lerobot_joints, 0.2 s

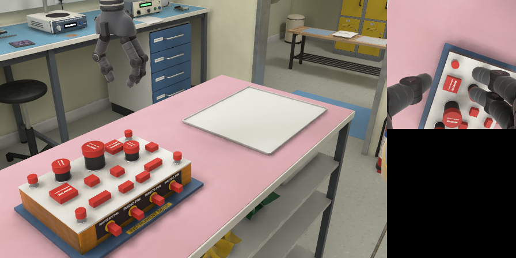R joints 102 17 -115 80 -72 16 -39, 870 -62 259, -4 -2 -100, -98 -21 4, 52, tips 0 -38 177, 15 37 178, -15 37 178. Torso joints 908. Base. Camera 108 608 616, 54 -70 -46, -79 -61 0
{"j1.pos": 101.6, "j2.pos": 17.1, "j3.pos": -115.2, "j4.pos": 80.3, "j5.pos": -72.2, "j6.pos": 15.8, "j7.pos": -39.5, "grip.pos": 34, "thumb_x.pos": 0.0, "thumb_y.pos": -37.7, "thumb_z.pos": 176.7, "index_x.pos": 15.2, "index_y.pos": 37.1, "index_z.pos": 178.2, "middle_x.pos": -15.2, "middle_y.pos": 36.5, "middle_z.pos": 178.0, "t1.pos": 907.6, "forward.pos": 0.0, "left.pos": 0.0, "turn_left.pos": 0.0}

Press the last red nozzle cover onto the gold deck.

{"j1.pos": 103.0, "j2.pos": 16.7, "j3.pos": -116.2, "j4.pos": 80.1, "j5.pos": -72.1, "j6.pos": 17.5, "j7.pos": -39.6, "grip.pos": 34, "thumb_x.pos": 0.0, "thumb_y.pos": -38.0, "thumb_z.pos": 176.7, "index_x.pos": 15.2, "index_y.pos": 37.0, "index_z.pos": 178.3, "middle_x.pos": -15.2, "middle_y.pos": 36.4, "middle_z.pos": 178.0, "t1.pos": 907.8, "forward.pos": 0.0, "left.pos": 0.0, "turn_left.pos": 0.0}
